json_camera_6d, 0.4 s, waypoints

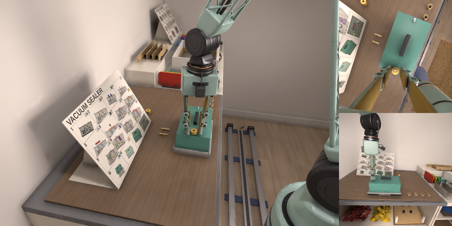R 97 58 895, -2 84 55, 100 1 2, 36. Base. Camera 674, 2 -84 -55
{"arm": {"position": [0.097, 0.058, 0.895], "rotation": [-0.012, -0.548, 0.837, 1.000, 0.011, 0.021], "gripper": 0.036}, "base": [0.000, 0.000, 0.000]}

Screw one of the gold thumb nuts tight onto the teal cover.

{"arm": {"position": [0.097, 0.057, 0.894], "rotation": [-0.385, -0.506, 0.771, 0.923, -0.196, 0.332], "gripper": 0.015}, "base": [0.000, 0.000, 0.000]}
